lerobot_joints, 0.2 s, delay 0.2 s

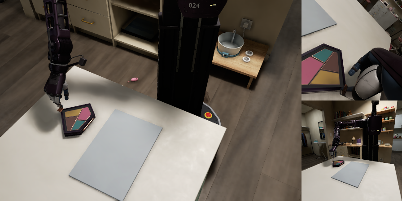R joints 73 102 -120 105 25 -16 75, 304 -497 71, 1 4 -100, 94 -33 0, 15, tips 13 20 105, 13 59 106, 5 36 59, -8 34 52, -18 33 47. Torso joints 729. Base. Camera 957 -199 855, -64 2 -77, 3 100 0
{"j1.pos": 73.0, "j2.pos": 102.4, "j3.pos": -119.7, "j4.pos": 104.6, "j5.pos": 24.9, "j6.pos": -15.9, "j7.pos": 75.4, "grip.pos": 18, "thumb_x.pos": 12.5, "thumb_y.pos": 20.2, "thumb_z.pos": 104.7, "index_x.pos": 12.8, "index_y.pos": 58.9, "index_z.pos": 105.5, "middle_x.pos": 5.4, "middle_y.pos": 35.9, "middle_z.pos": 59.2, "ring_x.pos": -8.0, "ring_y.pos": 34.3, "ring_z.pos": 52.3, "little_x.pos": -18.0, "little_y.pos": 32.8, "little_z.pos": 46.9, "t1.pos": 729.3, "forward.pos": 0.0, "left.pos": 0.0, "turn_left.pos": 0.0}

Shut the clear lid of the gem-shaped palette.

{"j1.pos": 37.8, "j2.pos": 107.0, "j3.pos": -94.0, "j4.pos": 102.8, "j5.pos": 43.4, "j6.pos": 11.3, "j7.pos": 73.3, "grip.pos": 31, "thumb_x.pos": 12.7, "thumb_y.pos": 13.5, "thumb_z.pos": 104.2, "index_x.pos": 13.1, "index_y.pos": 64.9, "index_z.pos": 104.9, "middle_x.pos": 5.4, "middle_y.pos": 36.6, "middle_z.pos": 62.5, "ring_x.pos": -8.0, "ring_y.pos": 34.2, "ring_z.pos": 54.3, "little_x.pos": -17.9, "little_y.pos": 32.5, "little_z.pos": 49.5, "t1.pos": 728.4, "forward.pos": -0.2, "left.pos": 0.0, "turn_left.pos": 0.0}
